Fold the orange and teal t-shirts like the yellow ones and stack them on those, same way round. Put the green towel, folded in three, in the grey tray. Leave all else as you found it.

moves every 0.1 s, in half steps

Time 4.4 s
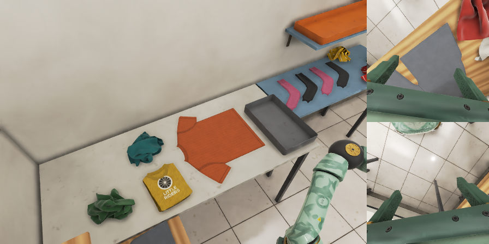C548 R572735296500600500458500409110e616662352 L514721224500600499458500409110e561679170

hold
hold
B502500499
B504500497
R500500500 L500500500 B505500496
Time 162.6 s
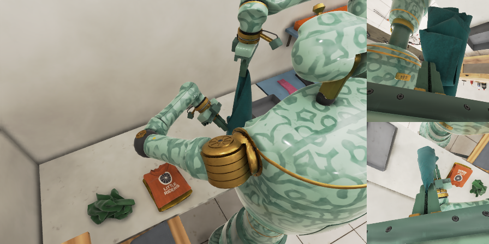C548 R544629413500600500457500410003e614564426 L534696408568564464547500588002e462658366

hold
hold
hold
hold
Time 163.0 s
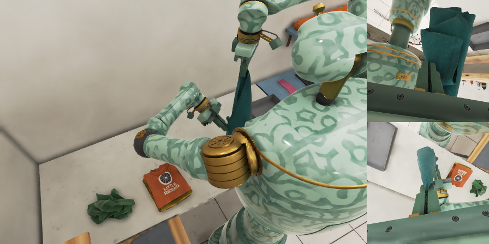C548 R543629413500600500457500410003e614564426 L534696408568564464547500588002e461657365

hold
hold
hold
hold
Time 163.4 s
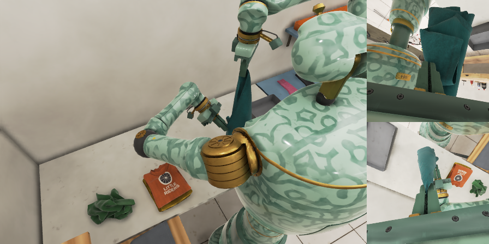C548 R543629413500600500457500410003e614564426 L534696408568564464547500588002e461657365

hold
hold
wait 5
L500498500500498500500
R500500500 L499498498501496502500
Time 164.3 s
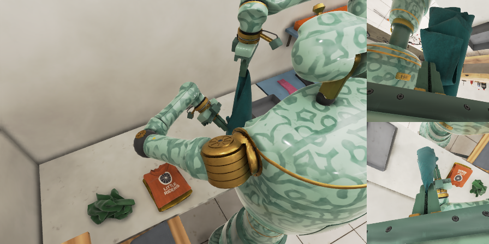C548 R544629413500600500457500410003e614564426 L534696408568564464547500588002e461657365

R499502502502502501500 L497496497501494504500
R497502505502504501500 L494494495502492506500e486488489
R495502506502506501500 L492492494502488508500
R496502507502508501500 L489492493502486508500
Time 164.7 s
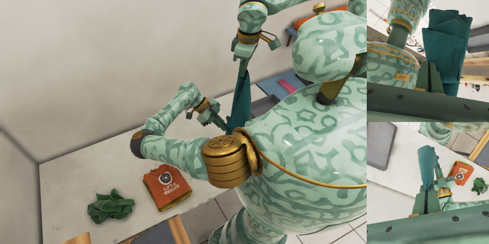C548 R543630414500600501454501411003e614564426 L533695407567567469541501591002e459656363

R497504509502508501500 L489490493501484510500
R495504512502508501500 L490490495501484510500
R495504512502506501500 L490490495501484510500
R495504512503506503500 L491488492503484510500
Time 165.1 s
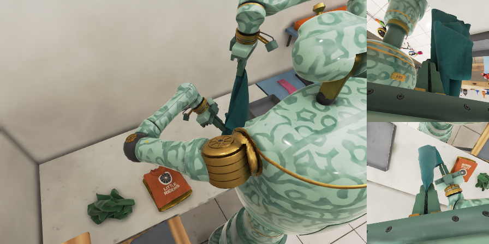C548 R542631417499600503449502414003e614565426 L531693406565573478530502595002e455653358

R495504512503508503500 L491488492503484510500
R493504512502508501500 L491488492501484510500
R493504512502508501500 L492488494501484510500
R494504514502508501500 L492488494503482510500
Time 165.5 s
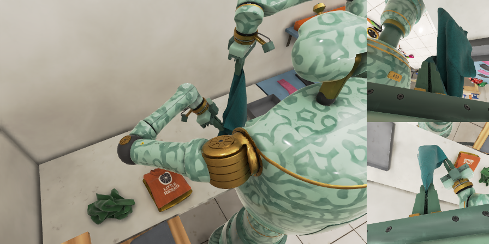C548 R540632420497600505445503417003e613565426 L529690405561578487518503598002e451650355

R494504514504508501500 L494486493503484510500
R494504514504506501500 L494486493503484510500
R494504514503506503500 L494486493501484510500
R494504514503508503500 L496486495500484508500
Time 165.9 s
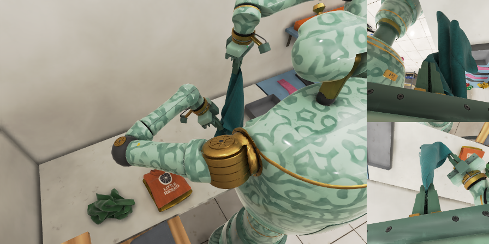C548 R539633423496600507440504420003e612566427 L527688404556582496505502600002e449647352

R494504516502508501500 L496486495503484510500
R492504517502508501500 L496488495503482510500
R492504515503508503500 L496486495498480509500
R492506515505508503500 L498486494497478509500
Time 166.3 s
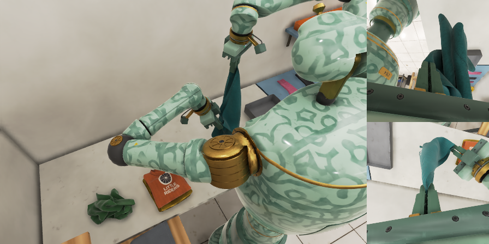C548 R537634426495599510436504424003e611567427 L526685403551586504491501600002e447643350

R491506517505508503500 L498484494497476509500
R489506518503508503500 L498484494497474509500
R487506519503508503500e491502498 L498484494495472510500
R487506519503506503500e491500497 L498484494492472509500
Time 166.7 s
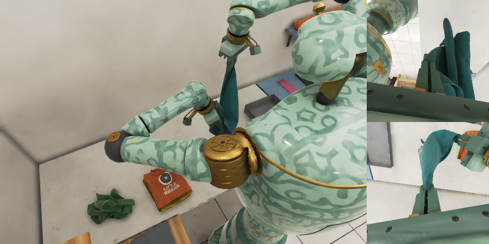C548 R535636430494599513431505428003e609567427 L526682402543590510472502596002e446639351

R485504519503508503500 L498482494494474508500
R485506519505508503500 L500482494494474508500
R483508520506508505500 L500482494494472508500
R483506520504508505500 L500480494495472510500
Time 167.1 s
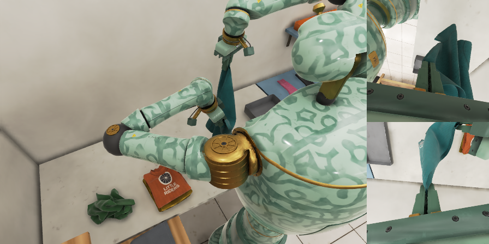C548 R531638435492598516427505432003e606568427 L525678400535593514453504588002e446634354

R481506520503508503500 L500480494495472510500
R482506522505506503500 L500480494494472508500
R481508520505506503500 L500482494492472509500
R480506518503508503500 L501480496492474509500
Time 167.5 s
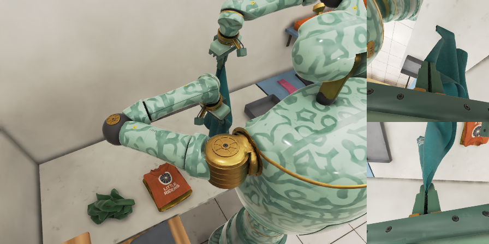C548 R527639439491598519424505436003e603570427 L525674399525595516435504576002e447627358

R481506520504508505500 L501480496495474510500
R481506520506508505500 L503482495495472510500
R480506518505508503500 L501482496494472508500
R480506518503508503500 L501480496494472508500
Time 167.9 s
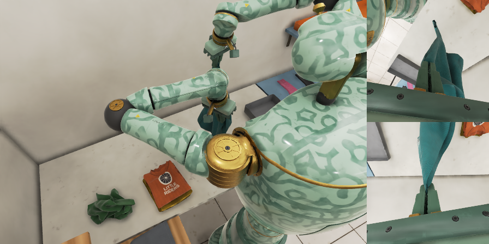C548 R522641444490597522420505441003e599572427 L526670399515598516421502561002e450618364

R482508518503506503500 L501480496494472508500
R482508518503506503500 L501482498493472506500
R484506517503506503500 L504482499494472502500
R484504517503506503500 L503482497494472500500
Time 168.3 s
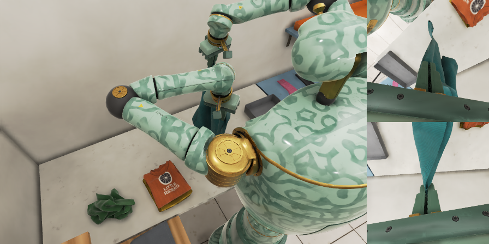C548 R518643448489596524417504445003e595575428 L526666398508599514410501543002e453610367

R482506516503504503500 L503482497494474500500
R482508516503504503500 L502482499496474501500
R482506518501506504500 L504480499496472501500
R482506518501506504500 L506482498494472500500
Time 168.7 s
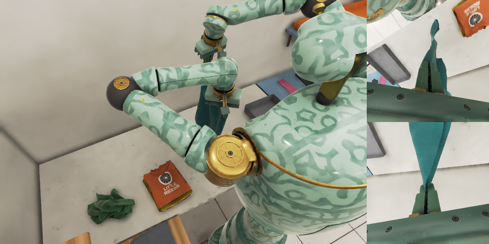C548 R514644452488596526415503448003e592578428 L526662398505599512403502524002e456603368

R484506515502504501500 L506482500494472500500
R482506516502504501500 L504482501496472499500
R482506516503506503500 L504482499496472499500
R481506514 L506482498494474500500e514478504
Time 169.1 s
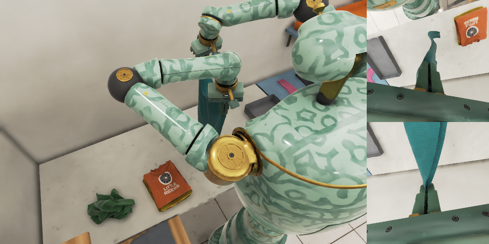C548 R510646455487595528413503451003e588581428 L527658398503600508400503503002e458597369

R482506516501504504500 L506482500494474502500e514478506
R482506516501506504500 L507480502496472501500
R484506515503506503500 L509482502496472499500
R483506513503504503500 L509482502494472500500
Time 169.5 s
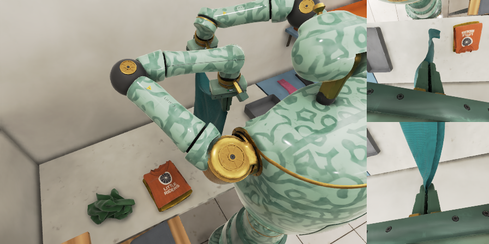C548 R506647459486595529411501454003e584585427 L529654398501600505402502482002e461591370

R481506514503504503500 L507482502494474500500
R483506513502504501500 L507482502496474499500
R484504511501504502500 L507484502498478501500
R488504508501504502500 L506488500498482501500
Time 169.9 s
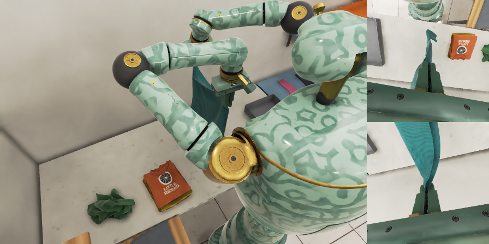C548 R502649461486594531410501457003e580589426 L530651399500600501407501464002e464586370

R493502506 L504492501498488501500
R497502503502502501500e497512505 L504494499498492501500
R499500502
hold
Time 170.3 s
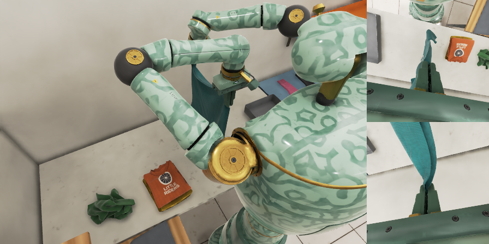C548 R501650462486594532409500458003e579591426 L531650399500600500409500458002e466584369

L500500500
hold
hold
hold
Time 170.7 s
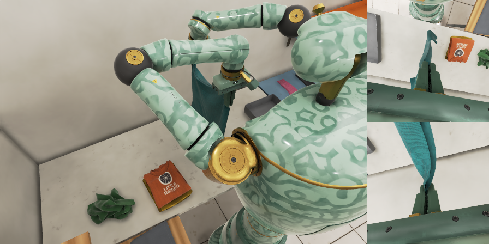C548 R501650463486594532409500458003e579591426 L531650399500600500409500458002e466584369

hold
hold
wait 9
B501503507
B503508522
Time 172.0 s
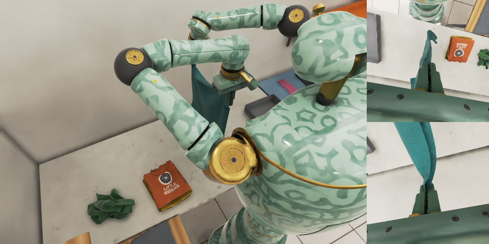C548 R501649462485594532409500458003e578591426 L530650399500600500409500458002e465584369

B506515539
R491500497499500498500 B508521553
B509524560
B508523559
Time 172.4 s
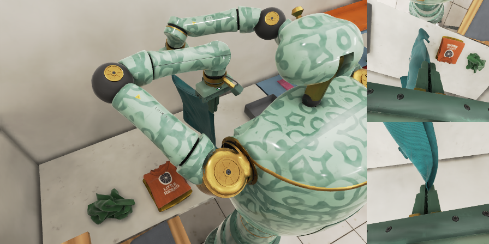C548 R475650449481594529417500445003e557591425 L513650391500600500417500445002e454584352

R503498497 B507519549
B505513534
B502506517
hold
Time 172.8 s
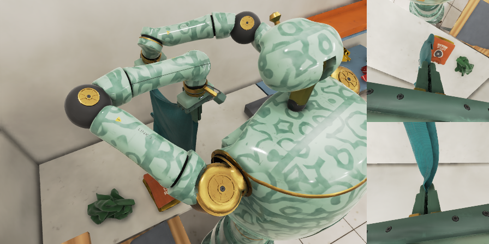C548 R457650436479594527423501436003e542591422 L502650383500600500423500436002e447584338

hold
hold
hold
hold
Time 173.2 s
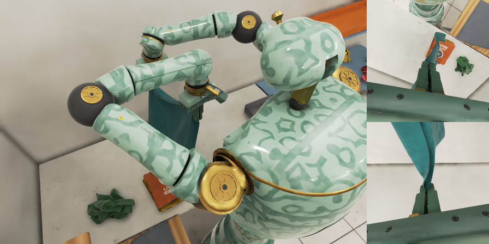C548 R458649437478594527423500436003e543591422 L503650383500600500423500436002e448584338

hold
R504498505500502500500 L501500502500502500500
R503498512501504502500 L499500502
R503500518499506502500 L491498505499506502500
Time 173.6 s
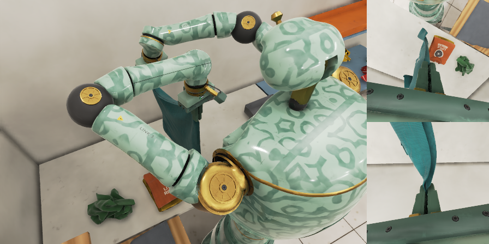C548 R458649438478594527422500438003e543591422 L503650384500600500422500437002e447585338

R503500524499510502500 L485498505499510502500
R505500530499512504500 L483498507499512502500
R506500534501512504500 L484498509499512504500
R506498536501512504500 L484500509497512505500
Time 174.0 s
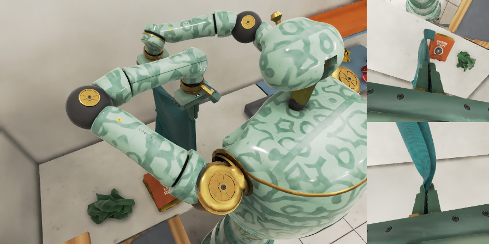C548 R459650444478593528417498444003e543592424 L499650385498600499417498444002e447586338

R506498536499514504500 L483500507497514503500
R506498534499514504500 L481498508499514502500
R505500532499512504500 L481498508499512504500
R505500532501512504500 L483498507499512504500
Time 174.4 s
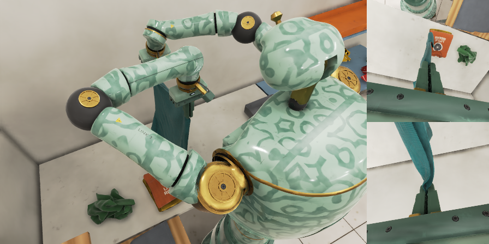C548 R460650452478593530412495452003e544594426 L495650387495600498412495452002e446587338

R505500530501512504500 L485500506499512502500
R504498522501508502500 L491498505499508502500
R501498512501504502500 L495498504499504502500
R501498504
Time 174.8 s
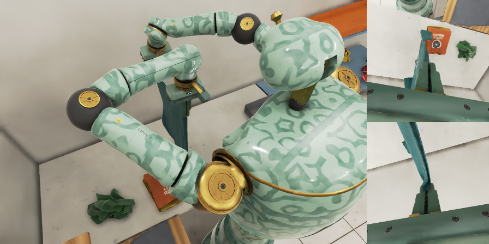C548 R461650457479592532410494458003e544595427 L492650388493600497410493458002e446588339

R502498501500502500500
hold
R499500498 L499500498
hold
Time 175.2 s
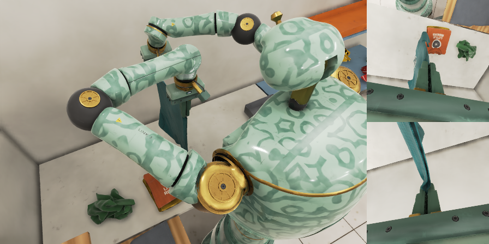C548 R461650457479592532409494458003e544595427 L492650388493600497410493458002e446588339

hold
hold
hold
hold
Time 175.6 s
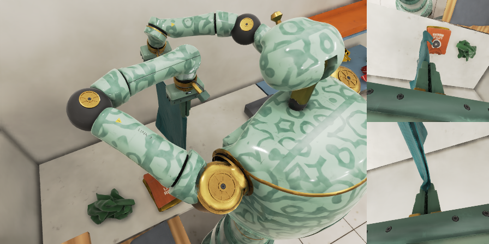C548 R461650457479593532409494458003e544595427 L492650388493600497410493458002e446588339

hold
hold
hold
hold
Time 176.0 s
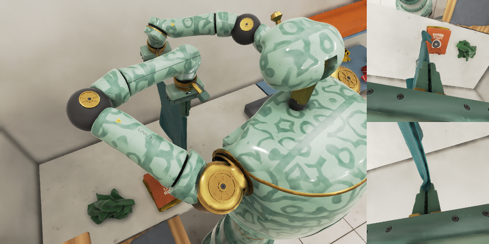C548 R461650457479593532409494458003e544595427 L492650388493600497410493458002e446588339

hold
hold
hold
hold
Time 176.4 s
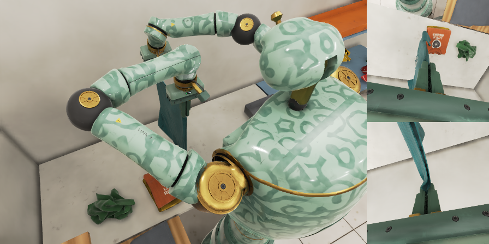C548 R461650457479592532409494458003e544595427 L492650388493600497410493458002e446588339

hold
hold
hold
hold
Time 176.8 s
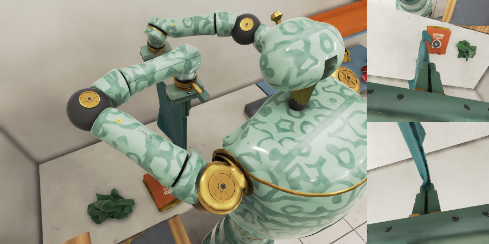C548 R461650457479593532409494458003e544595427 L492650388493600497410493458002e446588339

hold
hold
hold
hold
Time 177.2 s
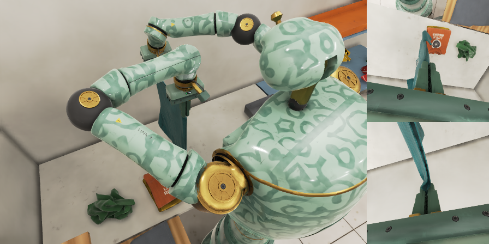C548 R461650457479593532409494458003e544595427 L492650388493600497410493458002e446588339

hold
hold
hold
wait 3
R502502499 L502502499
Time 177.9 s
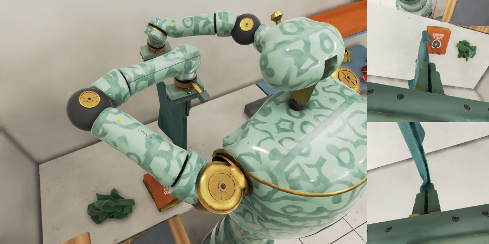C548 R461650457479592532409494458003e544595427 L492650388493600497410493458002e446588339

R500514500e502516506 L502514499e507496496
R500532500e502534508 L502532499e512496492
R501548502e503544510 L500546500500502500500e515506494
R501548502e503544510 L500548500e511516495
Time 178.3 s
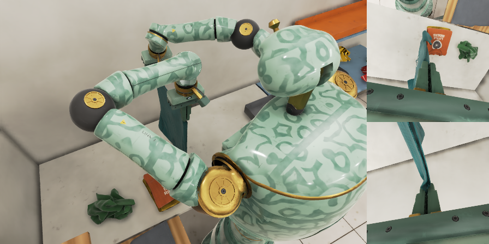C548 R461656457479592532409494458003e544601428 L492656388493600497409493458002e448588338

R500546500e503544510 L500544500e508522498
R501540498498500501500e502540508 L500540500e508524498
R501538498e502538508 L500538500e508522498
R502532499e502536508 L501532498e509520495
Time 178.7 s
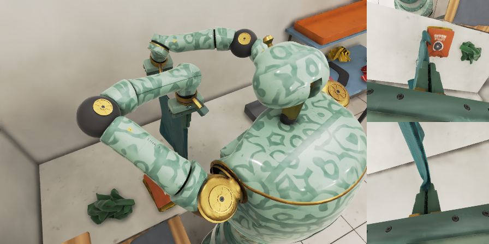C548 R461666457479593531409493458003e544610430 L492666389494600497409493458002e449593338

R502518499e502528506 L501520498e510512493
Le508498493
hold
hold
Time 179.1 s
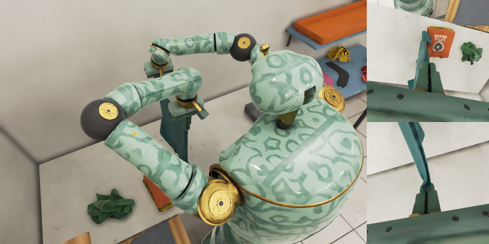C548 R461668457479593531409493458003e545613431 L492668388494600497409493458002e451594336

hold
hold
hold
R502504499 L504504501
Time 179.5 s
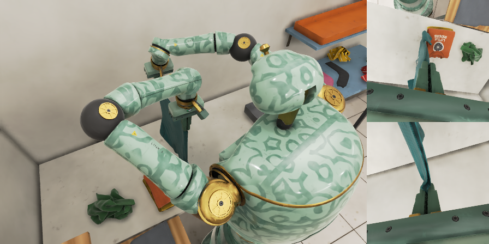C548 R461668457479593531409493458003e545614431 L492668389494600497409493458002e451594337

R507508502 L507508502
R512518505501500502500 L512516505
R517524509499500502500 L519524507499500502500
R524532512 L526530511
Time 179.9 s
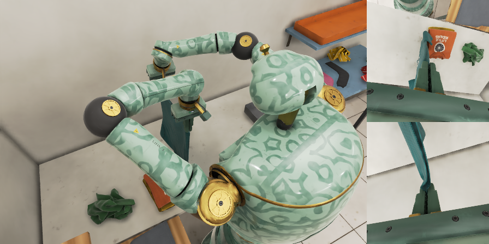C548 R463672458478593531410492458003e547614434 L494672389493600497409492458002e452595340

R531536514497500503500 L531534514499500502500
R536534516497500503500 L536534516499500502500
R541532519496500501500 L541532517
R541532519 L543532519501500502500
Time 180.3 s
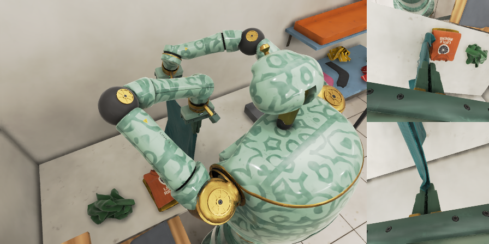C548 R470679462476593529410490458003e555615442 L502679393491599495410490458002e458597350

R541532517496500499500 L542532517
R542532517 L542532517501500502500
R543532519496500501500 L541532517
R541534519496500501500 L541534517498500501500
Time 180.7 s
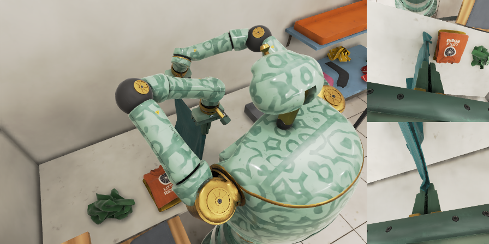C548 R479687466476594526410489458003e562616448 L511686397489599495410488458002e465599360

R539534518 L541534517
R539534518498500501500 L539534518501500502500
R541534517496500499500 L538534516
R540534515 L540534515
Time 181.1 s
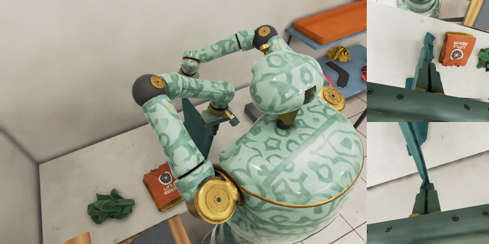C548 R487694470476594524410488458003e570619453 L519694401488599494410487458002e473604369

R538536516496500501500 L539534518500500500500
R539536518 L539534518499500502500
R539534518498500501500 L538536516
R538536516496500499500 L538536516
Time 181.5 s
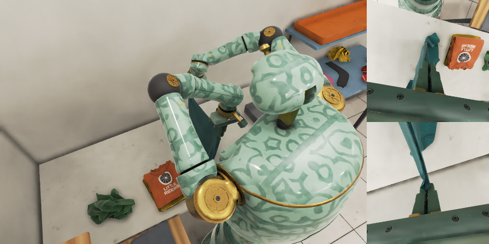C548 R496702473476594522410486459003e576623457 L527702405487599493410485458002e482609377

R538536516 L538536516e535534527
R538536516496500501500 L538536516501500502500e529546527
R538536516 L538536516e524556526
R536536516498500501500 L536536516e521558523
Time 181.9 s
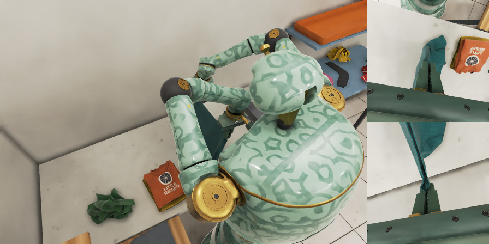C548 R504710477475595519410485459003e583627460 L536710409486599493411484458002e488619383

R534534515498500501500 L534532515501502502500e520558519
R531530514496500501500 L529528512e517556516
R524524512 L524524510500500500500e512548511
R517514508 L516516506e508534506
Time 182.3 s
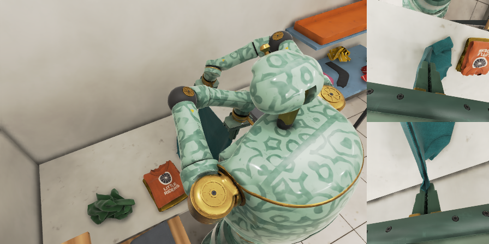C548 R510717480474595517410483459003e588631462 L542716412485599493410484459002e492631386

R509510502 L509510502500500500500e506526505
R502502501 L504502501e498514501
hold
hold
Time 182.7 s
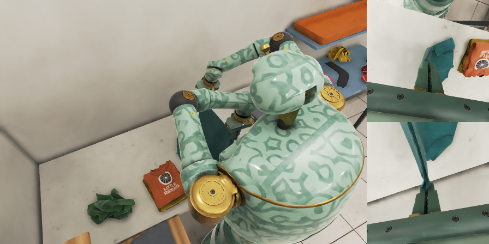C548 R511718481475595517410483459003e589632462 L543718412485599493410484459002e492634386

hold
hold
R499498498
hold
hold
